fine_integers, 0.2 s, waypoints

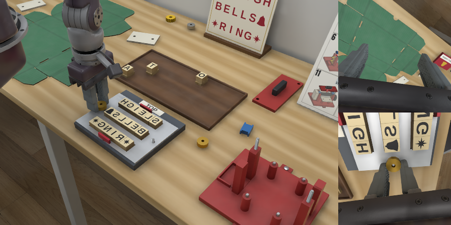R 314 -194 835, -1 0 -100, -95 31 1, 24. L 459 199 1052, 0 0 -100, 0 100 0, 94. Base. Camera -277 -563 1396, 71 23 -66, 30 -95 -1
31450,-19356,83528,18467,-25375,-69,2444,45874,19894,105189,0,-31397,-9,9400,0,0,0

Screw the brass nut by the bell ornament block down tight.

31823,-19667,83451,12034,-28987,-87,1584,45880,19880,105193,-1,-31406,-35,9400,-7,-4,2
